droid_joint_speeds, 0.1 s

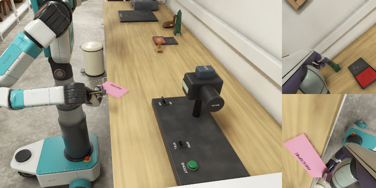R joints -48 23 45 137 100 -86 103, 200 -248 881, 34 94 0, 0 0 -100, 2, tips 15 40 122, 21 59 122, 4 55 123, -12 53 120, -28 55 107. L joints 85 62 -45 105 71 -97 34, 534 323 1154, 0 0 -100, -100 0 0, 93, tips 15 10 122, 21 -103 119, 4 -105 123, -13 -106 119, -28 -102 98. Torso joints 367. Camera 237 -1065 1431, 14 80 -58, 99 -16 2

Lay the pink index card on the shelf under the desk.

[0.00, 0.00, 0.00, 0.00, 0.00, 0.00, 0.00, 0.97, 0.000, -0.020, 0.002, 0.000, 0.000, 0.000, 0.000, 0.020, 0.002, 0.000, 0.000, 0.000, 0.000, 0.000, 0.000, 0.00, 0.00, 0.00, 0.00, 0.00, 0.00, 0.00, 0.00, 0.000, 0.000, 0.000, 0.000, 0.000, 0.000, 0.000, 0.000, 0.000, 0.000, 0.000, 0.000, 0.000, 0.000, 0.000, 0.000]
